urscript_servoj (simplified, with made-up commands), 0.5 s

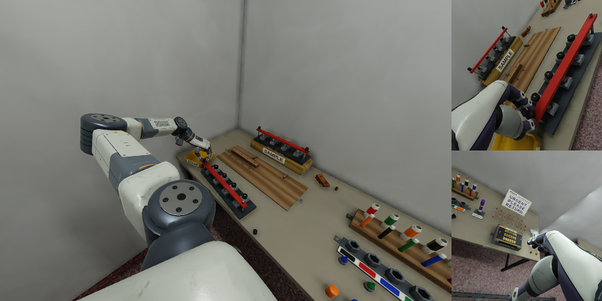R joints -51 83 106 110 96 -107 13, 335 -499 433, 0 0 -100, 100 0 0, 96, tips 15 -12 123, 21 106 124, 4 106 125, -13 107 122, -28 104 102. L joints 79 119 -105 78 143 -55 -82, 228 701 95, 3 -2 -100, -95 30 -4, 9, tips 15 -32 124, 24 -56 126, 6 -55 125, -10 -43 56, -22 -42 51. Torso joints 737. Base. Head 67 36. Camera 84 80 609, 32 74 -59, 92 -40 0
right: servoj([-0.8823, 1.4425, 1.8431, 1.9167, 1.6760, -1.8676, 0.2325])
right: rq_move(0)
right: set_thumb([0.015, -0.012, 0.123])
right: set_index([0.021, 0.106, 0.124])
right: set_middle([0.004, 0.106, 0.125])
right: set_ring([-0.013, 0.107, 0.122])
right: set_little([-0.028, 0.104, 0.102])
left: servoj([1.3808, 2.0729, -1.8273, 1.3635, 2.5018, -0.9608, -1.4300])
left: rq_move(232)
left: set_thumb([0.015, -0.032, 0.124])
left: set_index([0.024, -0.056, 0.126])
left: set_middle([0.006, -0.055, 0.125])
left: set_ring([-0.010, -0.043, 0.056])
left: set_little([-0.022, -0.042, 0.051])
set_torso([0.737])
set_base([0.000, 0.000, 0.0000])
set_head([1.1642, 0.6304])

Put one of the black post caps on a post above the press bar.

right: servoj([-0.8825, 1.4416, 1.8429, 1.9157, 1.6759, -1.8674, 0.2309])
left: servoj([1.3845, 2.0723, -1.8362, 1.3659, 2.5025, -0.9548, -1.4333])
left: rq_move(180)
left: set_thumb([0.015, -0.025, 0.124])
left: set_index([0.024, -0.068, 0.126])
left: set_middle([0.007, -0.067, 0.125])
left: set_ring([-0.010, -0.041, 0.062])
left: set_little([-0.021, -0.040, 0.056])
set_base([0.000, 0.000, 0.0001])
set_head([1.1631, 0.6304])
